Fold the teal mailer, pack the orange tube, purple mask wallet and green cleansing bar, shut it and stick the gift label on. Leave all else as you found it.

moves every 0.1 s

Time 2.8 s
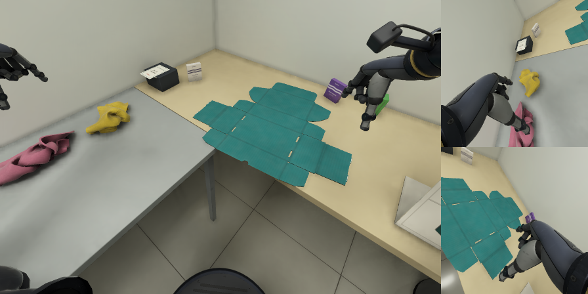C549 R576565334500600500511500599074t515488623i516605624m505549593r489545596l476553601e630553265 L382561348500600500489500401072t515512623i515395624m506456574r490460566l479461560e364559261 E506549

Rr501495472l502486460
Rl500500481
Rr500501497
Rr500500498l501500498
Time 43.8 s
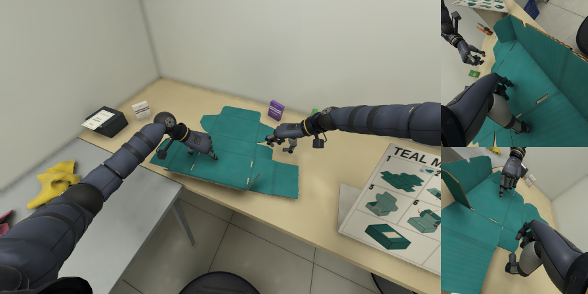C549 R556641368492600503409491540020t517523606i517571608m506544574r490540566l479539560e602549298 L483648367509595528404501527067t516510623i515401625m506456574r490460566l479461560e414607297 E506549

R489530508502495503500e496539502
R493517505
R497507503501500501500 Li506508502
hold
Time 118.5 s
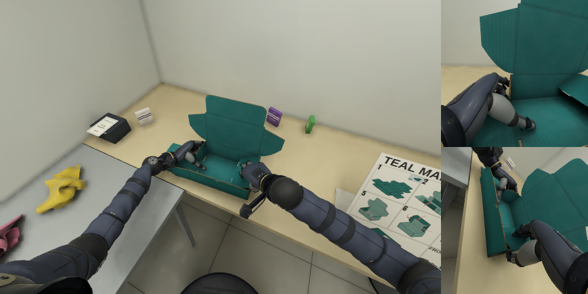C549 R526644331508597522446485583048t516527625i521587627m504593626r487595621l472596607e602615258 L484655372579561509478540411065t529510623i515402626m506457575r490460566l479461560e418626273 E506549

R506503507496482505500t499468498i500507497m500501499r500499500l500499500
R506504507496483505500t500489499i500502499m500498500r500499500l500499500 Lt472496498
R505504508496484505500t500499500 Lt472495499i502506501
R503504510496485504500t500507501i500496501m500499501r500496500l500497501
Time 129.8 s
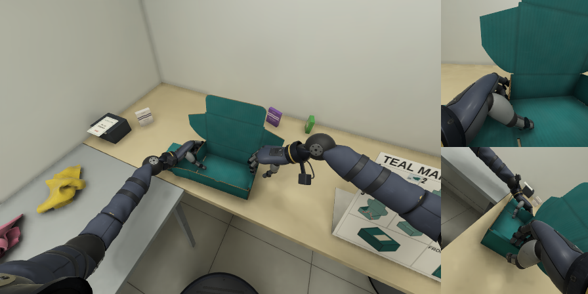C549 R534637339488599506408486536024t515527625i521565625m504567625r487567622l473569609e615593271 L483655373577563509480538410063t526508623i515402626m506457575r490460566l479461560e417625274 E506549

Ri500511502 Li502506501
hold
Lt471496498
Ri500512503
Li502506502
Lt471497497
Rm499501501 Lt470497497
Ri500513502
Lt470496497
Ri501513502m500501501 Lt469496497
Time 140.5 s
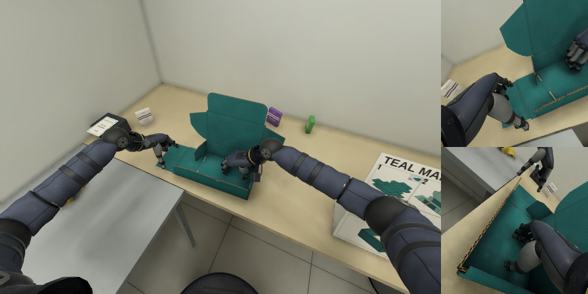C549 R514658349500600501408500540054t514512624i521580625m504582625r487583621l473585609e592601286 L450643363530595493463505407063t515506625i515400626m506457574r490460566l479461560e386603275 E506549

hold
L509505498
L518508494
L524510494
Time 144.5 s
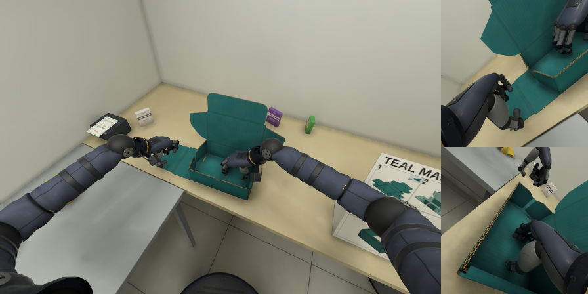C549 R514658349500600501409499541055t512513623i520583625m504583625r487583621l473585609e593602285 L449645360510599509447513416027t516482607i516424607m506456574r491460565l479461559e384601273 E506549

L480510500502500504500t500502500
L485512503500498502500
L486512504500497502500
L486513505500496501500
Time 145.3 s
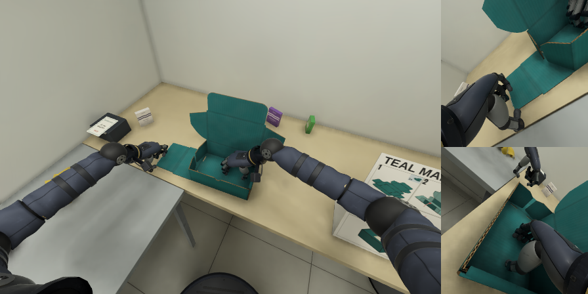C549 R514658349500600501409499541055t512513623i520583625m504583625r487583621l473585609e593602285 L437654362505599510455511412029t516483607i516423608m506456574r491460566l479461559e382600269 E506549

L494507504499497500500
L495506503
L496505503500499501500
L498503502500499501500
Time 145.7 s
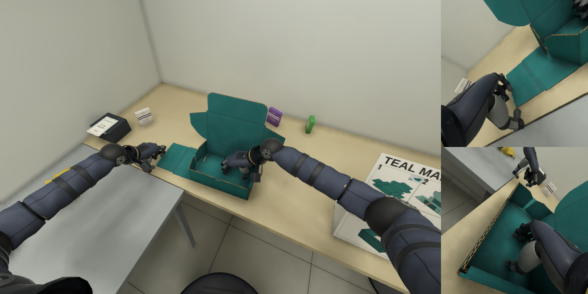C549 R514658349500600501409499541055t512513623i520583625m504583625r487583621l473585609e593602285 L435656363504599510456511411029t516483607i516423608m506456574r491460566l479461559e382601269 E506549

hold
hold
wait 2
L501508503
L502514504
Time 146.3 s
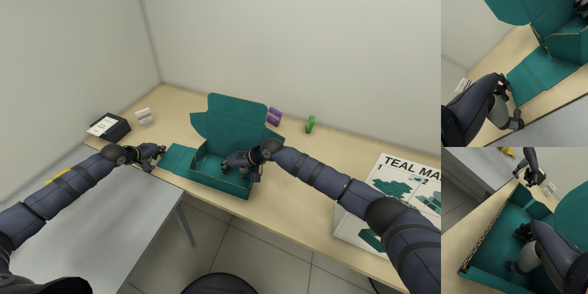C549 R514658349500600501409499541055t512513623i520583625m504583625r487583621l473585609e593602285 L435657363504599510457511410029t516483607i516423608m506456574r491460566l479461559e382602269 E506549

L502516505
L502514505500501500500
L501509503
L501504502
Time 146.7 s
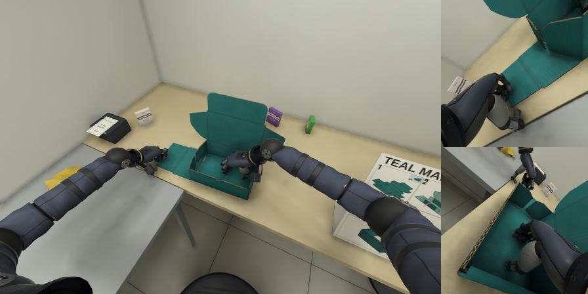C549 R514658349500600501409499541055t512513623i520583625m504583625r487583621l473585609e593602285 L435662365504599510456511411029t516483607i516423608m506456574r491460566l479461559e385604270 E506549

L502502505
L504502509
L504502511
L504502510
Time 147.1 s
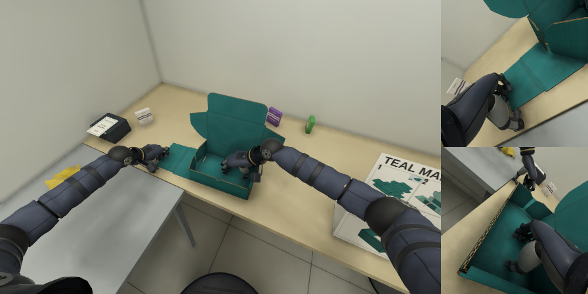C549 R514658349500600501409499541055t512513623i520583625m504583625r487583621l473585609e593602285 L436662367504599510456511411029t516483607i516423608m506456574r491460566l479461559e386605272 E506549

L502502507t500501500
hold
hold
hold
L501500503
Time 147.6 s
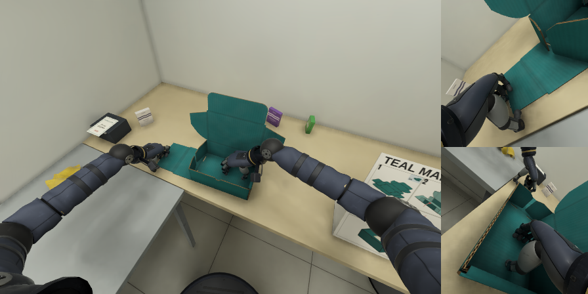C549 R514658349500600501409499541055t512513623i520583625m504583625r487583621l473585609e593602286 L437662368504599509456510411030t516484607i516423608m506456574r491460566l479461559e387605273 E506549

L501497503t499499500
L501494503
L501493503
L502492503t500498499
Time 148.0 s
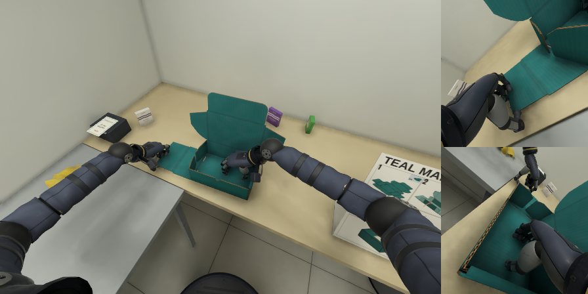C549 R514658349500600501409499541055t512513623i520583625m504583625r487583621l473585609e593602285 L437660368504599509456510411030t516485608i516423608m506456574r491460566l479461559e387604273 E506549

L502491503501500499500
L502490503
L503489503501500499500t500497499
L503487503502500499500
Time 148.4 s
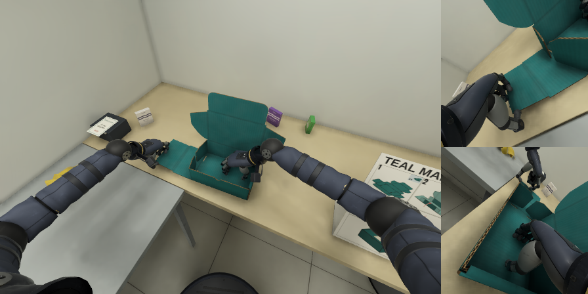C549 R514658349500600501409499541055t512513623i520583625m504583625r487583621l473585609e593602285 L437656368505599511456512411030t516484607i516423608m506456574r491460566l479461559e386603273 E506549

L504486502502500499500
L505486501502500499500t500498499
L506485502502500499500t500498498
L507483501502501499500
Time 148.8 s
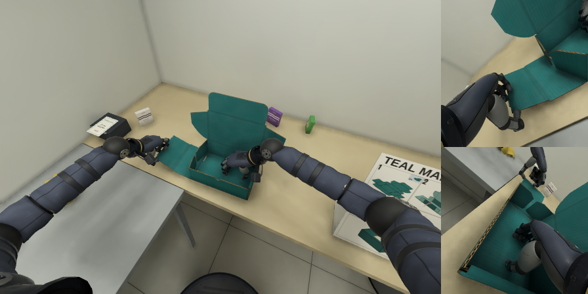C549 R514658349500600501409499541055t511512623i520583625m504583625r487583621l473585609e593602285 L439649368507599514456516411028t516483607i516423608m506456574r491460566l479461559e384602272 E506549

L508482501502503499500
L509481500502504498500
R503517495 L511481499502504498500t500501500
L512482497503504499500t500502501
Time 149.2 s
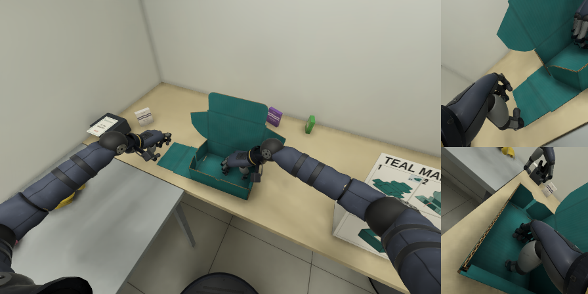C549 R514658349500600501409499541055t511512623i520583625m504583625r487583621l473585609e593602285 L444641367510598517452520415027t516481606i516423608m506456574r491460566l479461559e383600272 E506549

L513482497502504499500
L513483496502504499500
L514484496502504498500t500501500
L515486495502504498500
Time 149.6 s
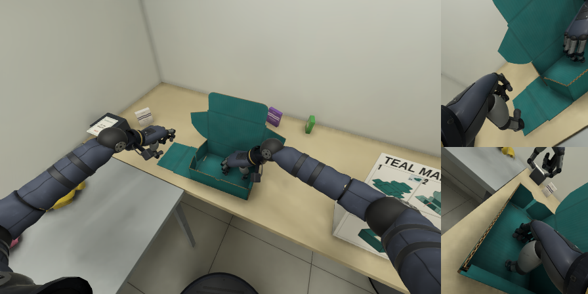C549 R514658349500600501409499541055t511512623i520583625m504583625r487583621l473585609e593602285 L449633365513597520447524418029t516483607i516423608m506456574r491460566l479461559e382598273 E506549

L516486495502504499500
L517487495501504499500
L519489495500504499500
L519491495500504500500
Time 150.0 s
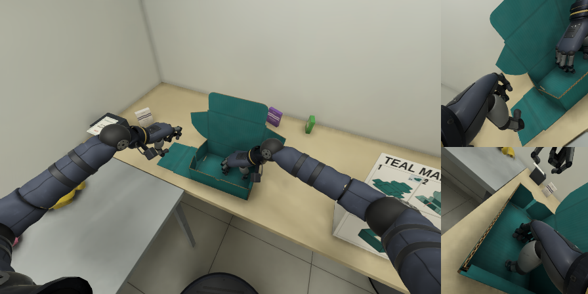C549 R514658349500600501409499541055t511512623i520583625m504583625r487583621l473585609e593602285 L457627362515597521443526422029t516483607i516423608m506456574r491460566l479461559e382598274 E506549

L516492494500504500500
L503498491
L489504487499500500500t501496500i501504500
L478507487496500499500t501495500i501505500
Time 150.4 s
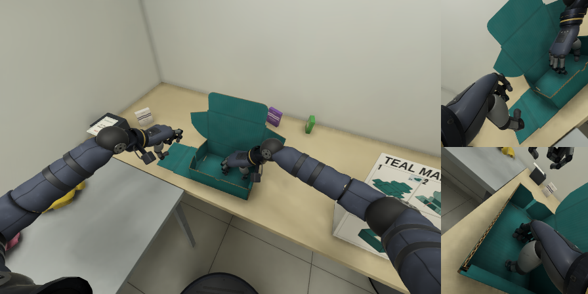C549 R514658349500600501409499541055t511513623i520583625m504583625r487583621l473585609e592602285 L457626357516597521441526424028t516483607i516423608m506456574r491460566l479461559e380597272 E506549

L473508489492501498500i501505500
L465511496488501497500t500499499i500502499
L460513505486500495500t500493498i501508497m500500498r500500499l500500499
L460516516489493494500t499500500i500502500m500500499r499500500l500500501
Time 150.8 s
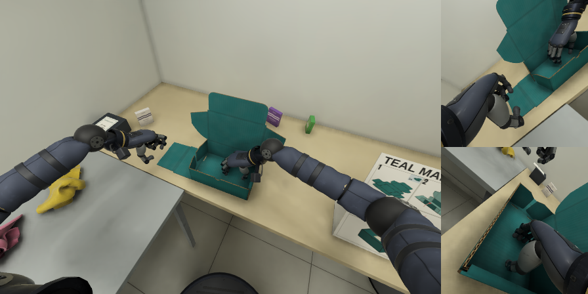C549 R514658349500600501409499541055t511513623i520583625m504583625r487583621l473585609e593602285 L441631355522598504443516420018t517476606i517431606m506456573r491460565l479461559e374589268 E506549

L463518523493486493500t500498500i501504500l500499500
L469520524495485493500t500503504i499498504l501500500
L474520521497487494500t499508508i498490509m500500501l501500500
L483516515498491496500t498514510i498486509
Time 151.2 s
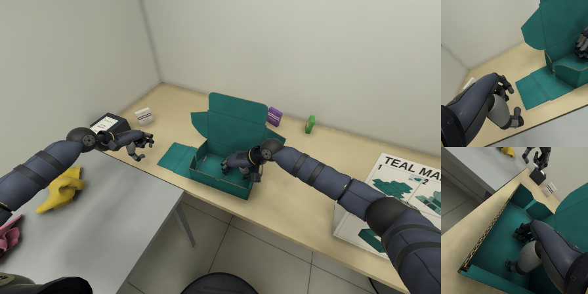C549 R514658349500600501409499541055t511512623i520583625m504583625r487583621l473585609e593602285 L428639364531595503462515409025t516481611i516426613m506456574r490460566l479461559e375591267 E506549

L491512508499494497500i499487507
L495510505500496498500i500492503
L496510504500498498500t500504502
L497510504500498497500t500502501
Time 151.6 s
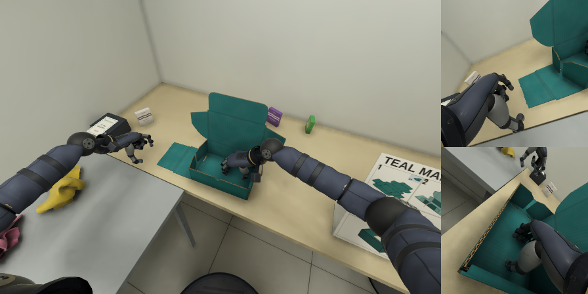C549 R514658349500600501409499541055t511513623i520583625m504583625r487583621l473585609e593602285 L426643365534594504467516407041t515492617i515415618m506456574r490460566l479461559e376593267 E506549

L498509504
L499507503500499498500
L499506503500499498500
L499505502
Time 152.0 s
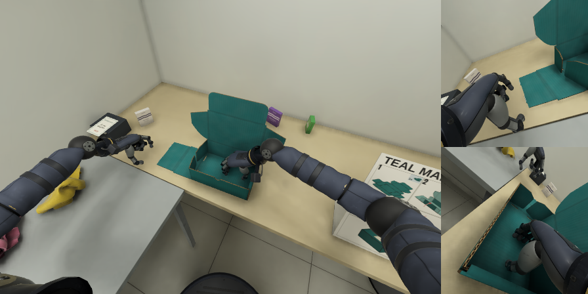C549 R514658349500600501409499541055t511512623i520583625m504583625r487583621l473585609e593602285 L425645366537593505469517407041t515492618i515415618m506456574r490460566l479461559e377595267 E506549

L500504502500499499500
L500503502
hold
hold
hold
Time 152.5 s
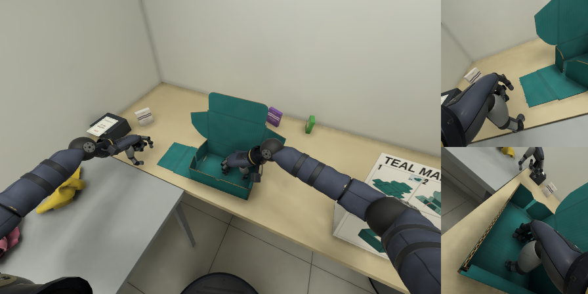C549 R514658349500600501409499541055t511512623i520583625m504583625r487583621l473585609e593602285 L425646366538592505470518406041t515492618i515415618m506456574r490460566l479461559e377595266 E506549

L504504501501502505500t501495492i500505492
L508507500502503510500
L516514499504505516500t501495492i500504492
L522520498505506520500t500496496i500502497
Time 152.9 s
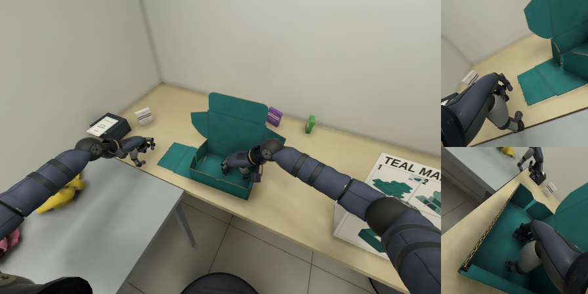C549 R514658349500600501409499541055t511512623i520583625m504583625r487583621l473585609e593602285 L428649365525597507463516408034t516487610i516420610m506456574r490460566l479461559e378596268 E506549

L524522498505505518500t500494500i501506499m500500499r500500499l500500499
L520519499504504512500t500498498i500502499m500500501r500500501l500500501
L511512500502502506500t501493498i501506498m500500499r500500499l500500499
Lt501501498i500499499m500500501r500500501l500500501
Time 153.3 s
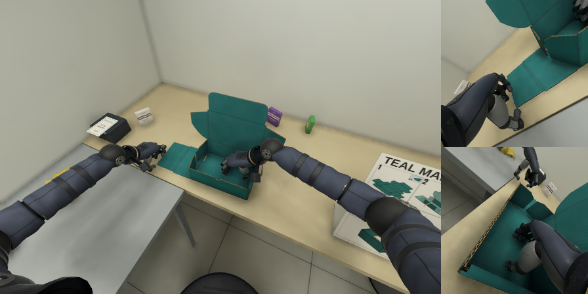C549 R514658349500600501409499541055t511513623i520583625m504583625r487583621l473585609e593602285 L435656364507599512455514412027t516483608i516424608m506456574r490460566l479461560e382601269 E506549

L500502501500500501500
hold
hold
L501507504i500499500
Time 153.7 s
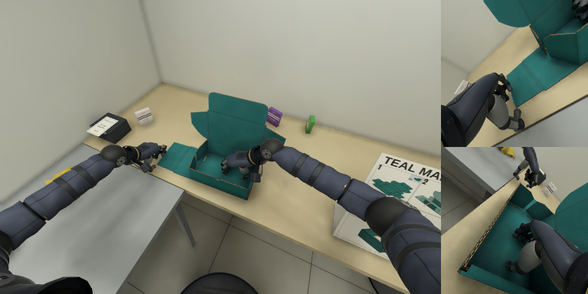C549 R514658349500600501409499541055t511513623i520583625m504583625r487583621l473585609e593602285 L435657364506599513455514412028t516483607i516423608m506456575r490460566l478461560e382601269 E506549

L502512505
L502515505
L502514505
L501509504
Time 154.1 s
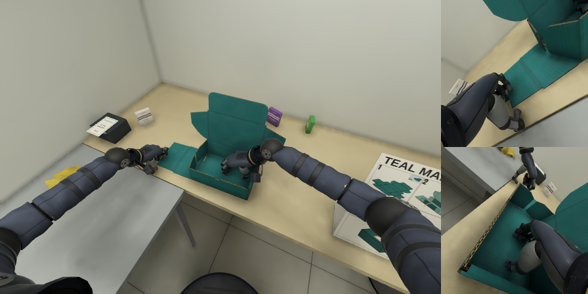C549 R514658349500600501409499541055t511513623i520583625m504583625r487583621l473585609e593602285 L436662366506599512455514412029t516483607i516423608m506456575r490460566l478461560e384603270 E506549

L501503503
L502503506t499500500
L503503509
L504503511
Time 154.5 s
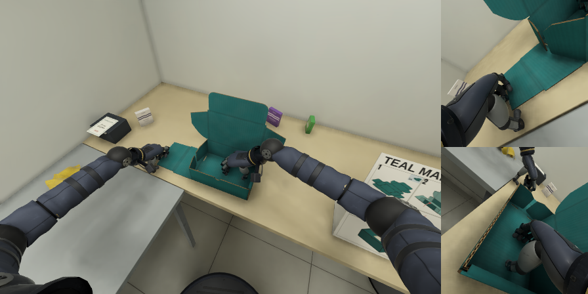C549 R514658349500600501409499541055t511513623i520583625m504583625r487583621l473585609e593602285 L437662368506599512455514412029t516483607i516423608m506456575r490460566l478461560e386604272 E506549

L504503510
L503503507
hold
hold
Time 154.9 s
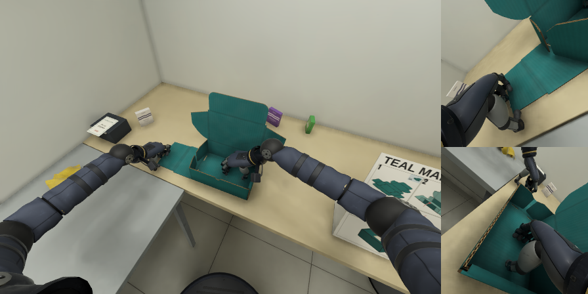C549 R514658349500600501409499541055t511513623i520583625m504583625r487583621l473585609e593602286 L437662370506599512455513412030t516484607i516423608m506456575r490460566l478461560e387605274 E506549

L501500503
L502498503
L502496503500500499500
L502494503t501498499
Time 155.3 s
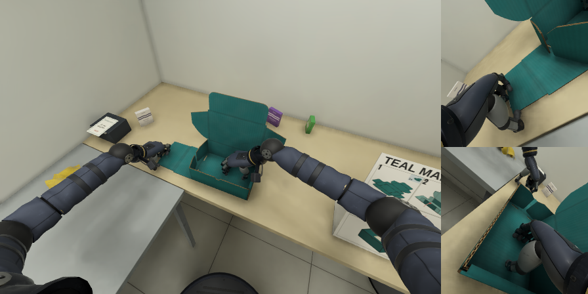C549 R514658349500600501409499541055t511512623i520583625m504583625r487583621l473585609e593602285 L438661370506599512455514412030t515485607i516423608m506456575r490460566l478461560e387604274 E506549

L502493503
L502492503
L503491503
L503490503501500500500t500498499
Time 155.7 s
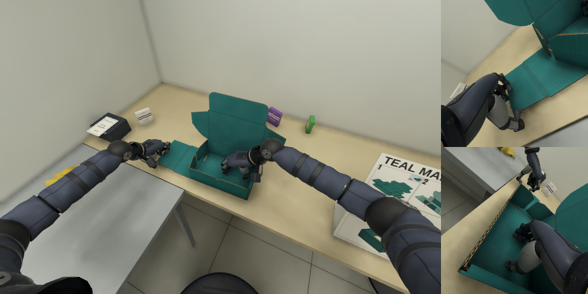C549 R514658349500600501409499541055t511512623i520583625m504583625r487583621l473585609e593602285 L438658370507599512455514412029t516484607i516423608m506456575r490460566l478461560e386603274 E506549

L503489503
L502489502t500501500
L502488502501500499500
L504488501
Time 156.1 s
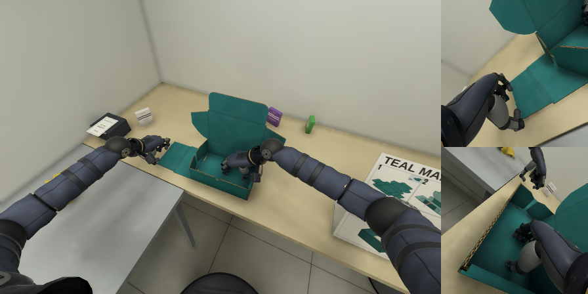C549 R514658349500600501409499541055t511512623i520583625m504583625r487583621l473585609e593602285 L439652370507599514455516412029t516483607i516423608m506456575r490460566l478461560e385602274 E506549

L505487500500501499500
L506486500501502499500
L507485500501503499500
L508485499501503499500
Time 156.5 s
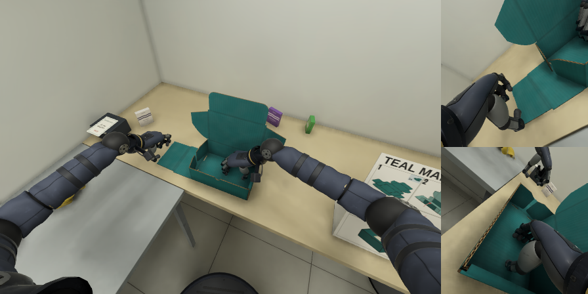C549 R514658349500600501409499541055t511512623i520583625m504583625r487583621l473585609e593602285 L442645370509598515452518414029t516483607i516423608m506456575r490460566l478461560e384600274 E506549

L509484499502503499500
L510484498502503499500
L511484497502504499500
L512485497501504499500
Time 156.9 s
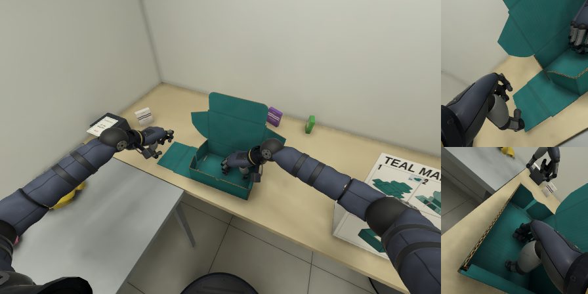C549 R514658349500600501409499541055t511512623i520583625m504583625r487583621l473585609e593602285 L446638368511598518448521417029t516483607i516423608m506456575r490460566l478461560e383599274 E506549

L513486497501504499500
L514486496502504498500
L514487495502504498500
L514488495501503499500
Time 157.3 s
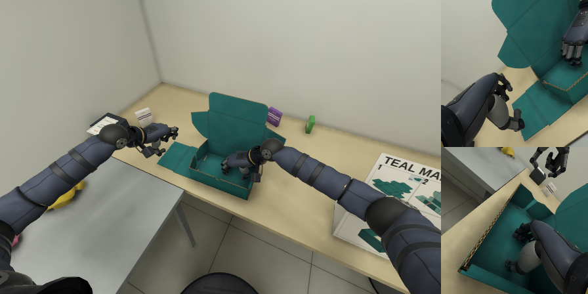C549 R514658349500600501409499541055t511512623i520583625m504583625r487583621l473585609e593602285 L452631365514597520444525421029t516483607i516423608m506456575r490460566l478461560e382598275 E506549

L516489495501503499500
L517490495500504499500
L517491495500504500500
L516492494500504500500
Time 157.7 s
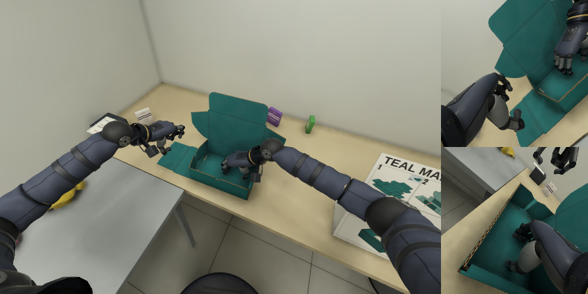C549 R514658349500600501409499541055t511512623i520583625m504583625r487583621l473585609e593602285 L459626362516597520440526424029t516483607i516423608m506456575r490460566l478461560e383598276 E506549

L504498491
L489504488499500500500t500496500i500504500
L477507487496500499500t500495500i500505500
L472508489492501498500
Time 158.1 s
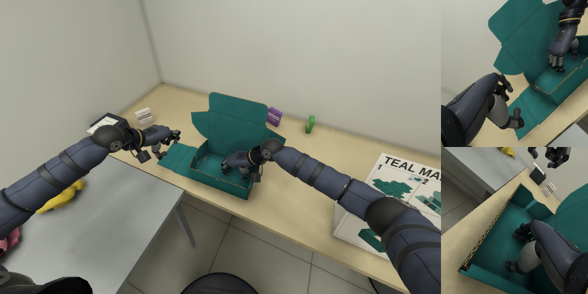C549 R514658349500600501409499541055t511513623i520583625m504583625r487583621l473585609e593602285 L454627356517597516439524424023t516480607i516427608m506456575r490460566l478461560e379595272 E506549

L465511497488501497500t500499499i500502499l500500499
L461514506486500496500t501492498i502508497m500500497r500500498l501500498
L460516517489493494500t501500500i500502500m500500499r501500500l501500500
L463518524493486494500t500498500i500504500r500500499l501500500
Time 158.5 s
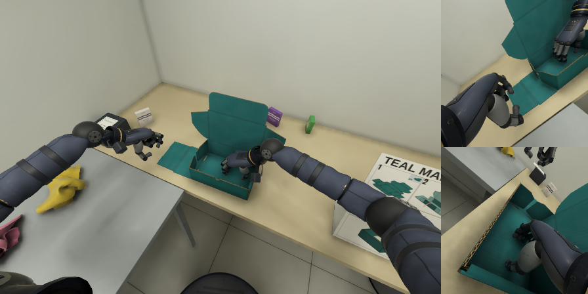C549 R514658349500600501409499541055t511512623i520583625m504583625r487583621l473585609e593602285 L437633359524597502446515417017t517476606i517431606m506456573r490460565l479461559e374589270 E506549

L468520524495485494500t499504504i499497504
L474519521497487494500t499508508i499490509m500500501r499500500
L483516515498491495500t498514510i498486509r500500501
L491513508499494497500t498512507i499488507
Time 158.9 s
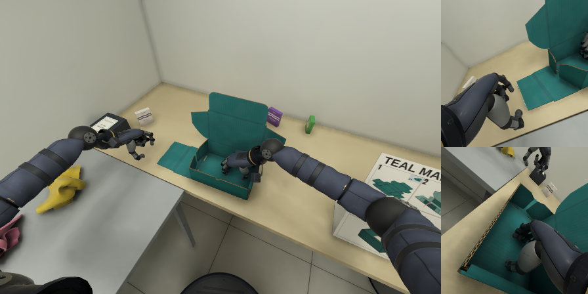C549 R514658349500600501409499541055t511512623i520583625m504583625r487583621l473585609e593602285 L428640366532595502462515409033t515486615i516420616m506456574r490460566l479461559e376592270 E506549

L495511505500496498500i499492503
L497510504500498498500t500504502
L498509504500498497500
L498509504
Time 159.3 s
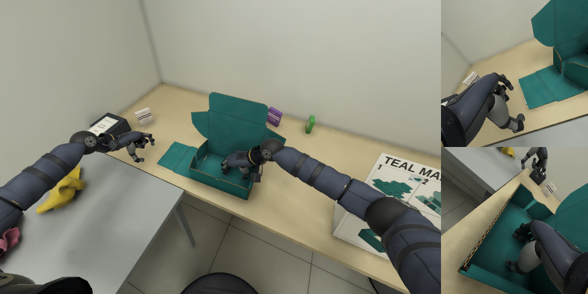C549 R514658349500600501409499541055t511512623i520583625m504583625r487583621l473585609e593602285 L426644368535593503466516407042t515492618i515415618m506456574r490460566l479461559e377594269 E506549

L498508503500499498500
L499506503500499498500
L499505502
L500504502500499499500
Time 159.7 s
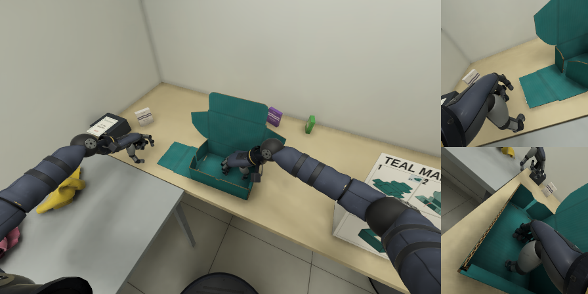C549 R514658349500600501409499541055t511512623i520583625m504583625r487583621l473585609e593602285 L426646368537593504467517407042t515492618i515415618m506456574r490460566l479461559e378596269 E506549

L500503502
hold
hold
hold
L502502502500501503500t500495492i500505492
